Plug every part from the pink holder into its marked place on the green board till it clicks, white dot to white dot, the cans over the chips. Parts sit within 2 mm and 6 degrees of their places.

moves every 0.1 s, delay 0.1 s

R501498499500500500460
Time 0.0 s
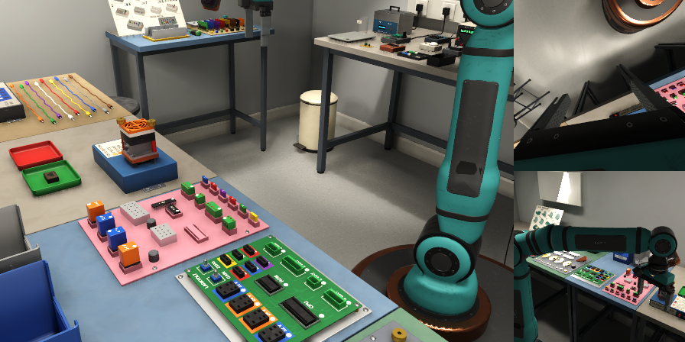C527 R500565563500600500534500406110

R501496496500501500460
R501494492500503500460
R499493478500508500460
R497494460500514500460
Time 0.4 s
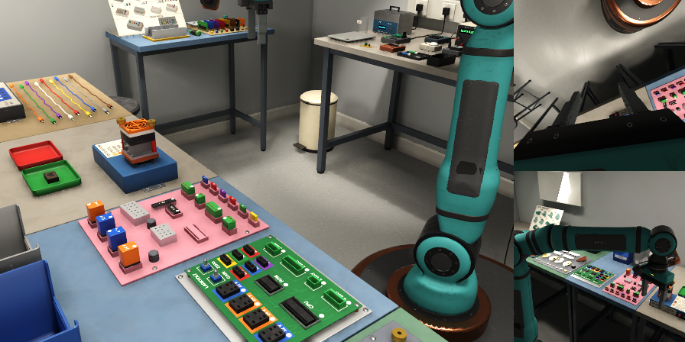C527 R500564562500600500533500405057

R495496441500521501468
R494498428500526501500
R493501422500528501500
R492504419500529500500
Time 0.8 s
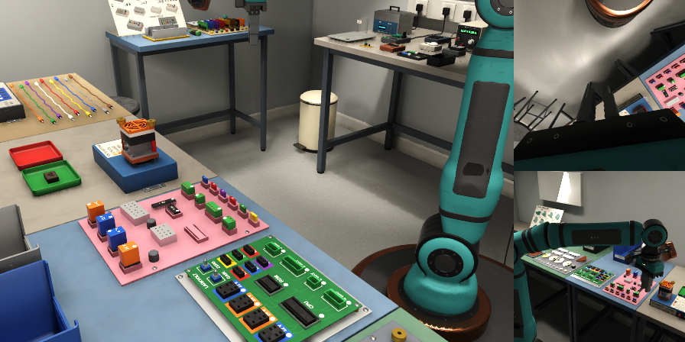C527 R498563544500600500510500401014

R492514418500530500500
R492527417499530500500
R492545417499530501500
R492562417499530501500
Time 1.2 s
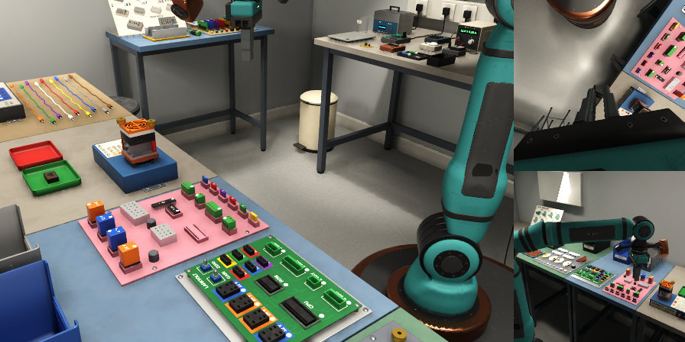C527 R495568517500600501477501403014

R491578417499530501500
R492587417499530501500
R492589417499530500500
R492585418499530500500
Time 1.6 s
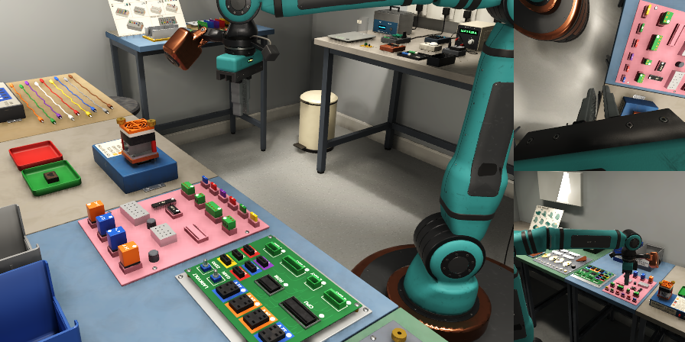C527 R492593491500600501446500416014

R493572423499528500500
R494557432499525501500
R496538449500518501500
R498523469500511501500
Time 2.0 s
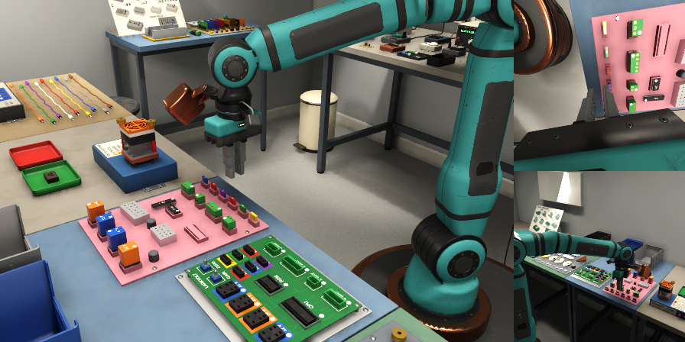C527 R489616467500600501423500436014

R499511485499505500500
R500505495499502500500
R500502499
R500501500
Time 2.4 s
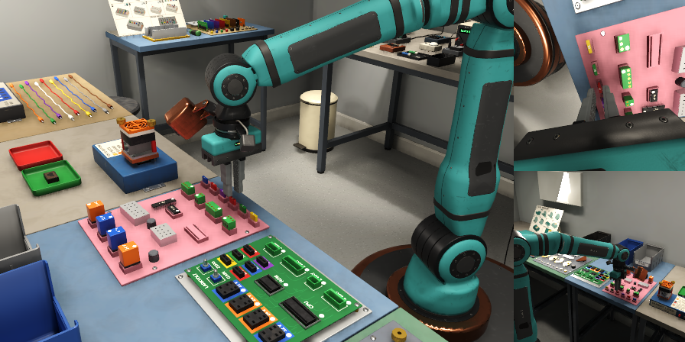C527 R489620461500600500419500442014

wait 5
R501498500
R502498500
hold
hold
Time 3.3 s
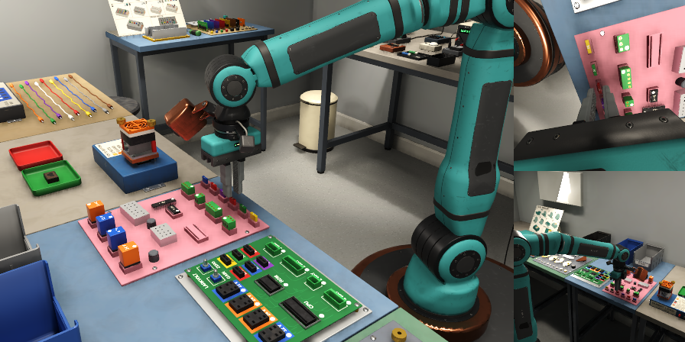C527 R488620461500600500419500442014

hold
hold
R500502501
R500506502500501500500
R500510502
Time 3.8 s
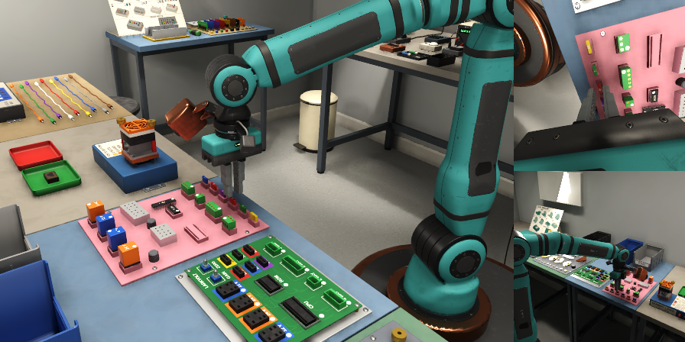C527 R489621461500600500419500442014

R500511501
R501510501
R501507500
R501504500
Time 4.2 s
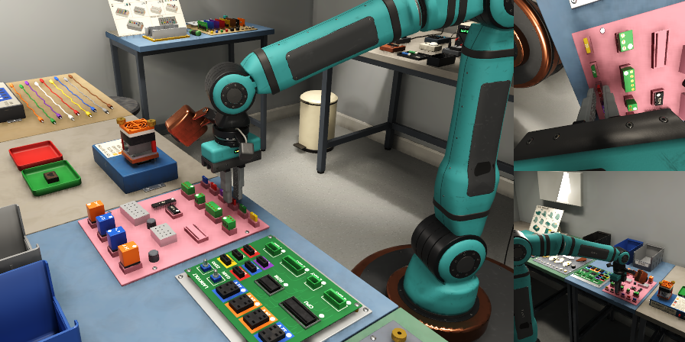C527 R488624461500600500418500442014

hold
hold
R501499500500500500486
hold
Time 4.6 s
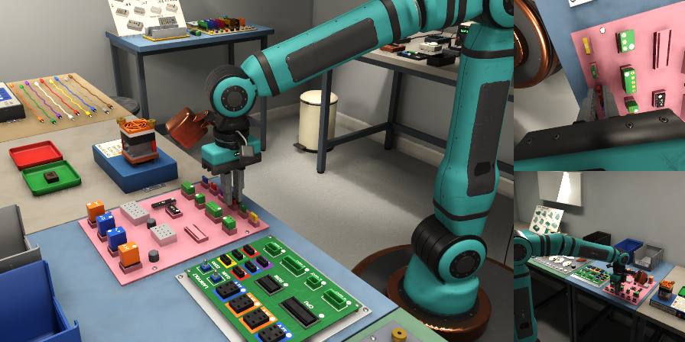C527 R488625461500600500418500442012

hold
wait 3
R501490500
R501482499
R503474492
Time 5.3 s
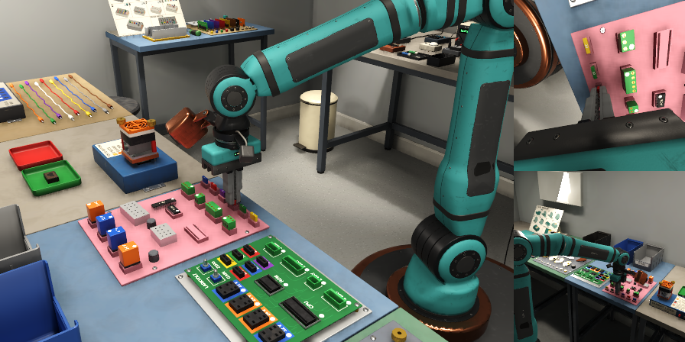C527 R488625461500600500418500442004

R505474481
R510481460
R513490441
R517496426
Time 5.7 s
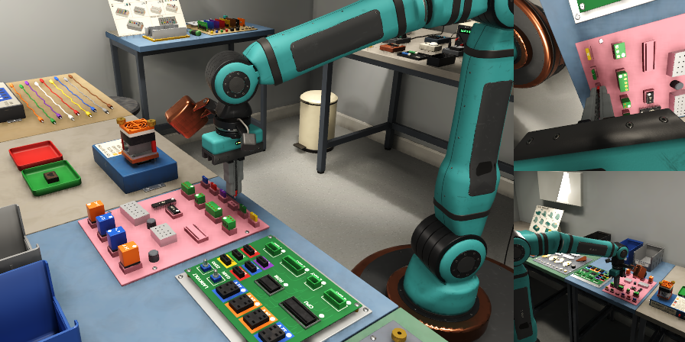C527 R489617456500600500418500443004

R518499421
R518502424499499500500
R516505434
R512509454
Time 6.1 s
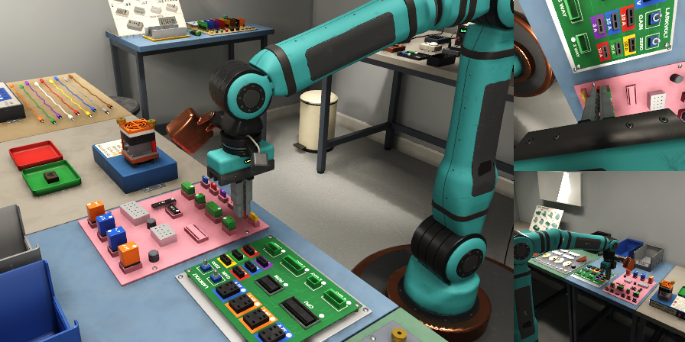C527 R495617432500600501418500442004

R507510473
R504508489
hold
R501502499
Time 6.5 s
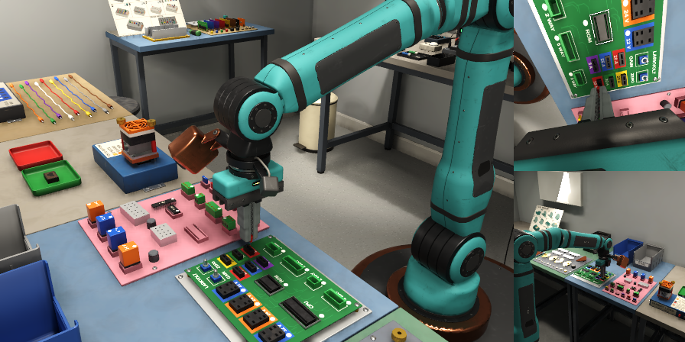C527 R497620420500600500419500442004

hold
hold
R500499501
hold
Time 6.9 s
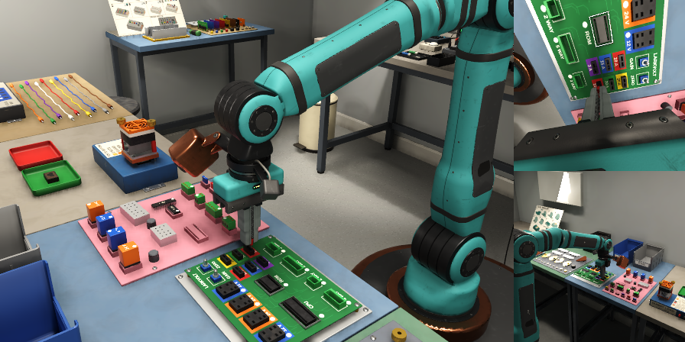C527 R497621420500600500419500442004

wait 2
R501499500
R501500500500501500500
R501502499
R501504500
R501506500
R500508501
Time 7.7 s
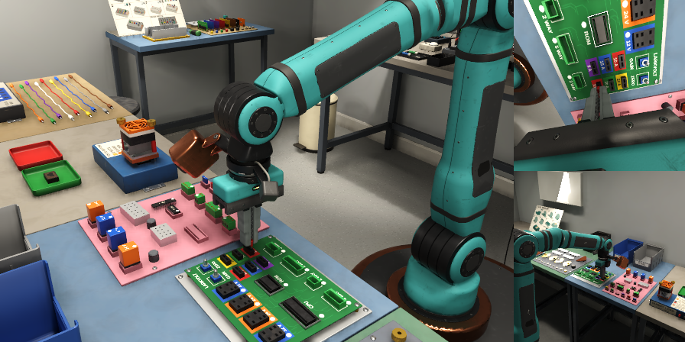C527 R497621420500600500418500442004

R501511501
R501513501
R501516501
R501518501
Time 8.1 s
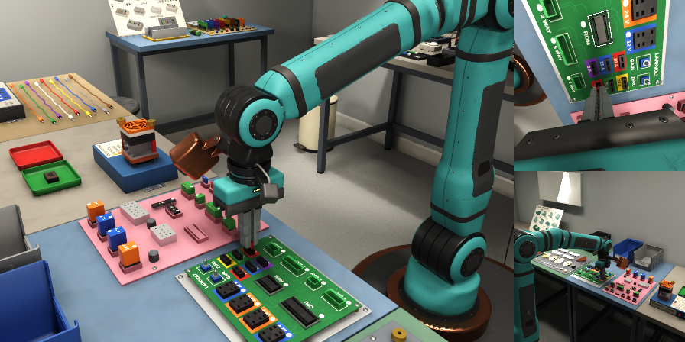C527 R497622420499600500418499442004

R501519501
R501516501
R501510501
R501504501
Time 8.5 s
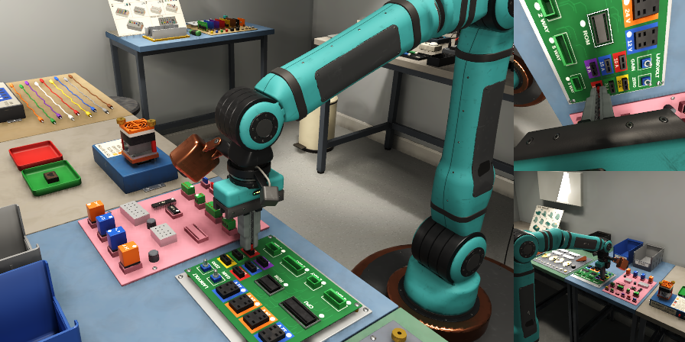C527 R497623420499600500418499442004

R501500501
R501497501
hold
hold
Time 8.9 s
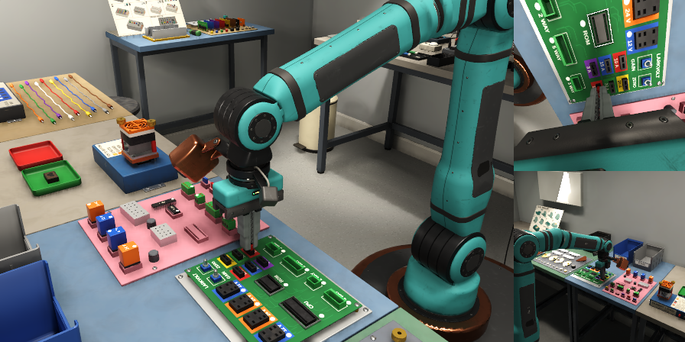C527 R497623420500600500418500442004

hold
R501497501500500500510
hold
hold
hold
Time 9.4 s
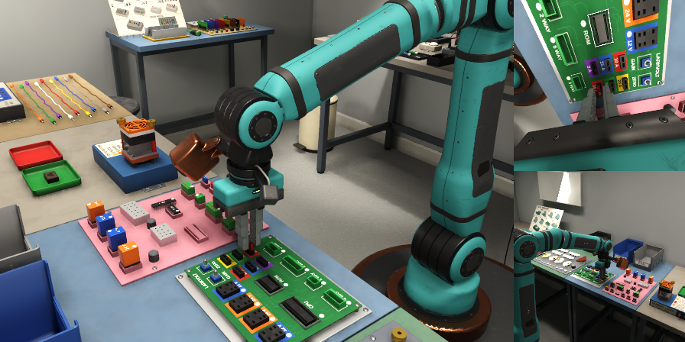C527 R497623420500600500418500442014

hold
R500498500
R501495500
R501490501
R501486506
R502486516
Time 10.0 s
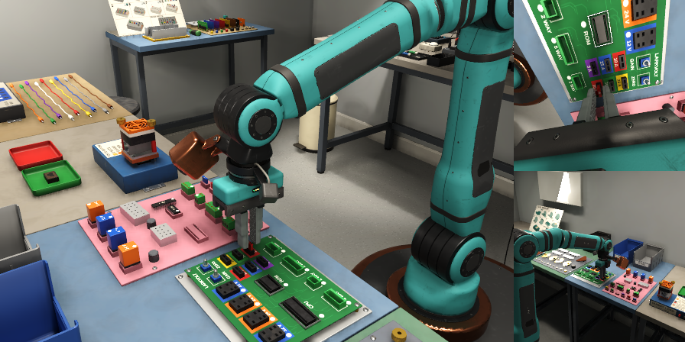C527 R497621420500600500418500442014

R503490532
R504494550
R505498561
R505502561
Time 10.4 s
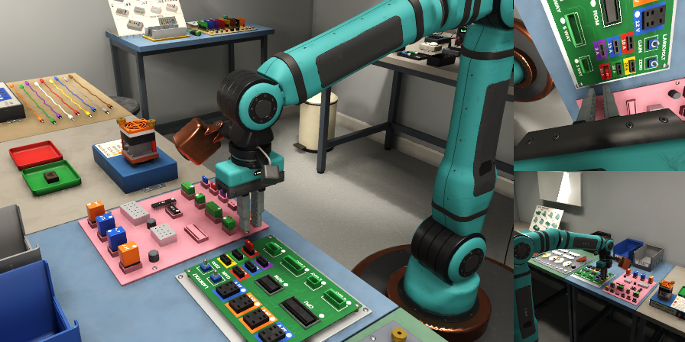C527 R498618430500600500418500442014

R504505549
R503508531
R501507516
R501505506
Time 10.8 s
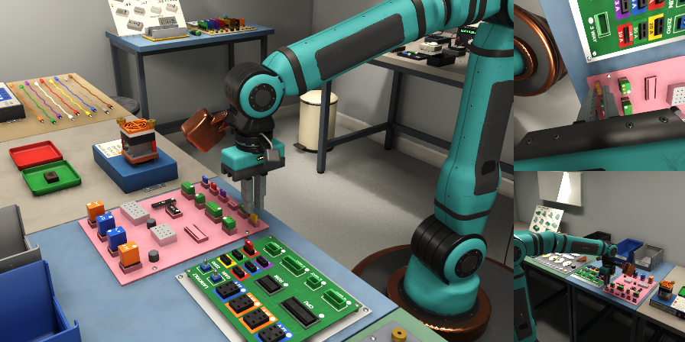C527 R499620445500600500418500442014

R501503502
hold
hold
hold
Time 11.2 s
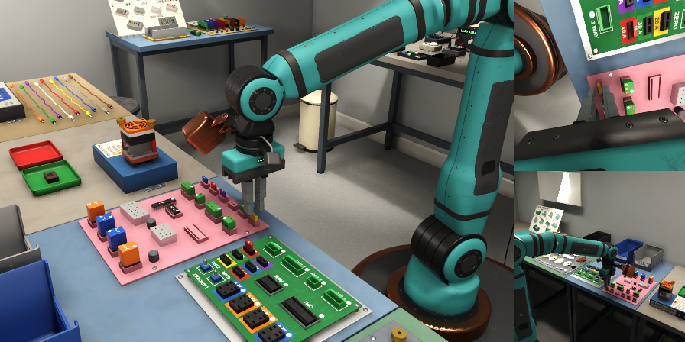C527 R499622446500600500418500442014

R500501500
R500504500
R501507500
R501509500
R501508500
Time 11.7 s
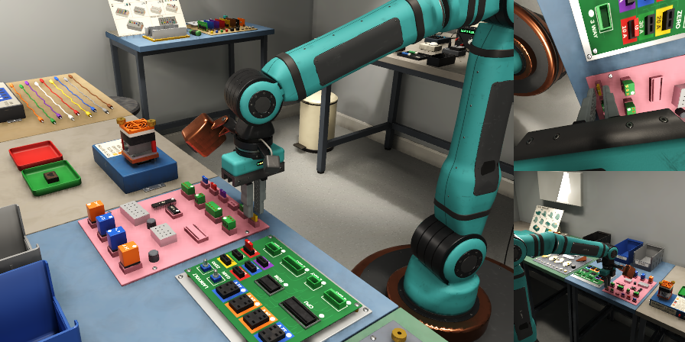C527 R499623446500600500418500442014

R501506500
hold
R501501501
hold
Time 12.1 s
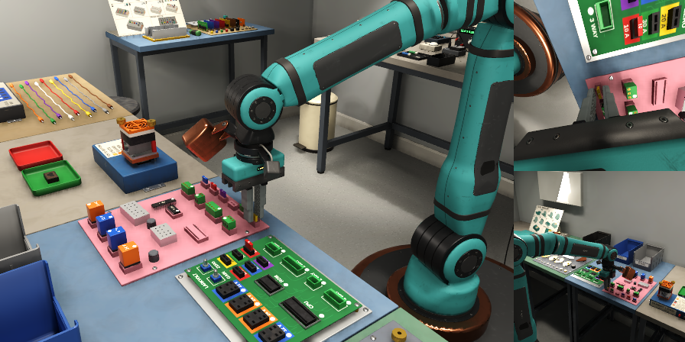C527 R499626446500600500418500442014

R501499501500500500486
hold
hold
hold
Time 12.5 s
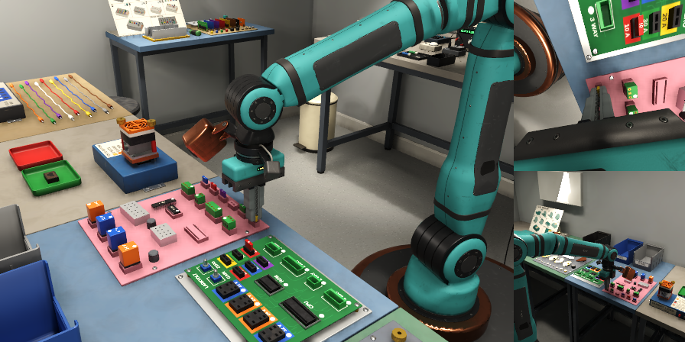C527 R499626446500600500418500442004

R500499500
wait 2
R501492500
R501484499
R499474495
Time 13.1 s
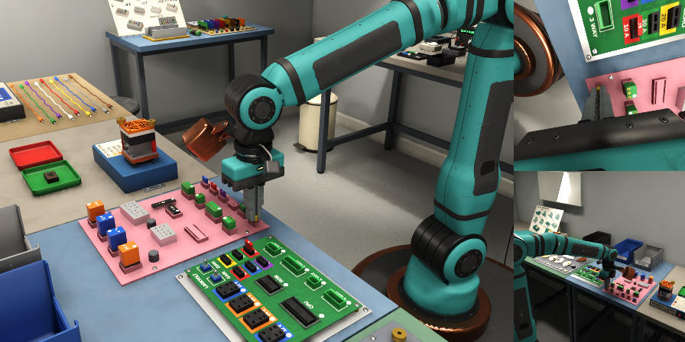C527 R499625446500600500418500442004

R496469487
R490475470
R485485454
R480495439
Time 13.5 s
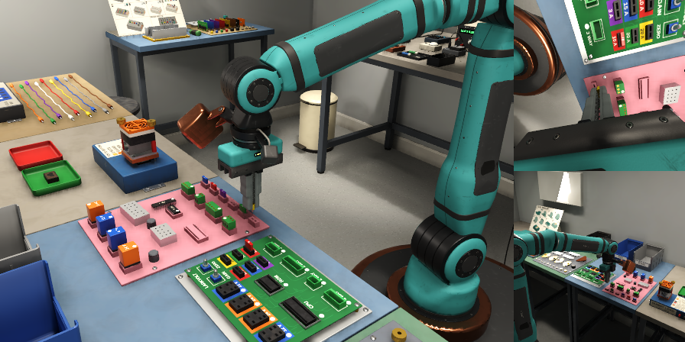C527 R497616440500600500418500442004

R477499433
R478504437
R482509447
R488512464
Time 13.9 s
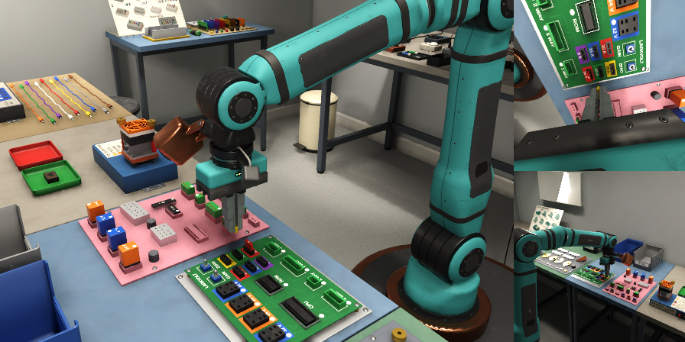C527 R490617420500600501418501442004

R494512480
R498507492
R500504498
hold
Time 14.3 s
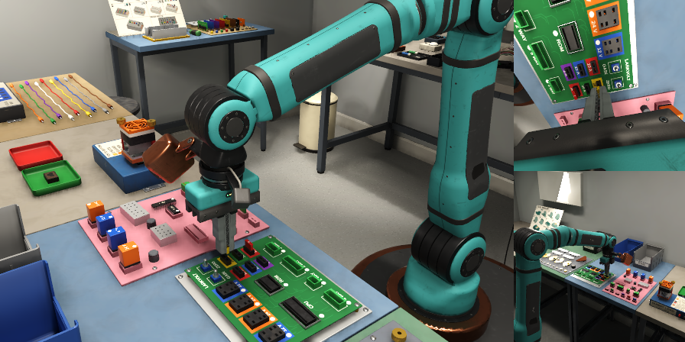C527 R487620413500600500418500442004

hold
hold
R501499501
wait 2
R501500501
hold
R500502501
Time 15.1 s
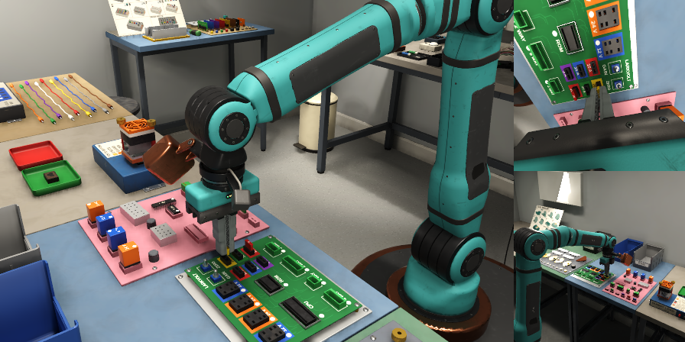C527 R488621413500600500418500442004

R500504501
R500506501
R501508501
R501510500
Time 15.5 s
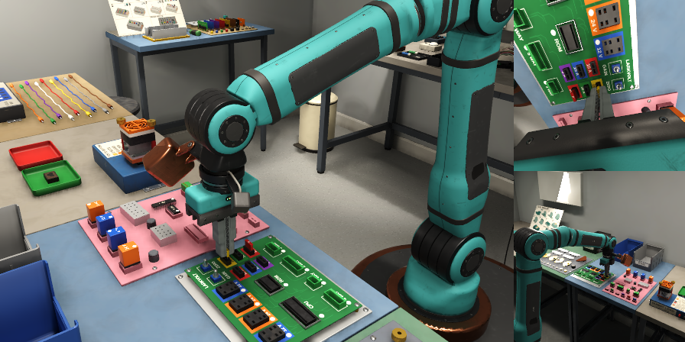C527 R487622413500600500418500442004

R501513500
R501516500
R501518501
hold
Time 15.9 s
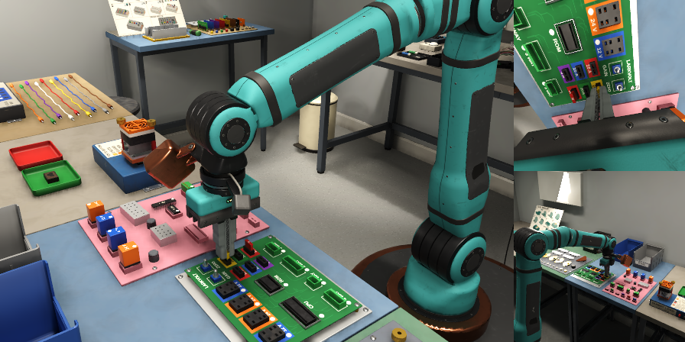C527 R487623413500600500418500442004

hold
R501510501
R501504501
R501500501
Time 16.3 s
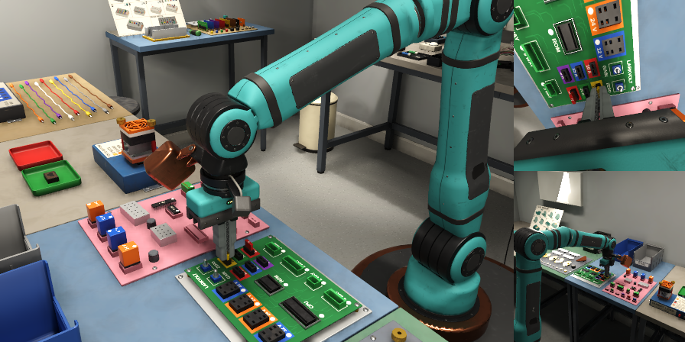C527 R487624413500600500418500442004

R501497501
hold
R501496501
hold
hold
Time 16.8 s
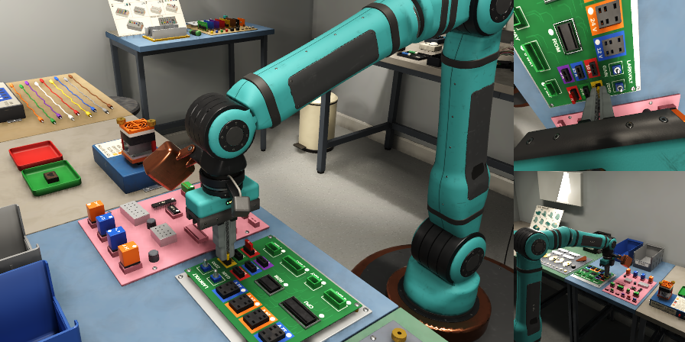C527 R487624413500600500418500442004

R501496501500500501510
hold
hold
hold
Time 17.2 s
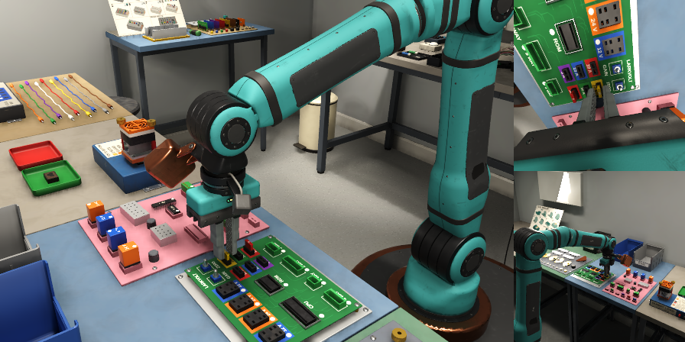C527 R488623413499600500418500442014

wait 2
R501495501
R501489501
R501486506
R503486516
